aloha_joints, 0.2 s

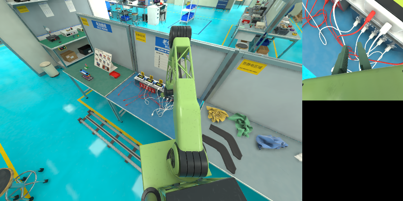R joints 11 63 128 -14 -40 -6, 767 -95 159, 49 6 -87, 15 -99 1, 26. Torso joints 974. Base. Head -10 52. Camera 14 181 1088, 61 -11 -79, -17 -99 0
[0.186, 1.094, 2.226, -0.245, -0.693, -0.107, 0.25, 0.974, 0.000, 0.000, 0.000, -0.173, 0.907]

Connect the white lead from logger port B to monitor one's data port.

[0.169, 1.107, 2.203, -0.457, -0.671, -0.151, 0.25, 0.973, 0.000, 0.000, 0.000, -0.173, 0.907]
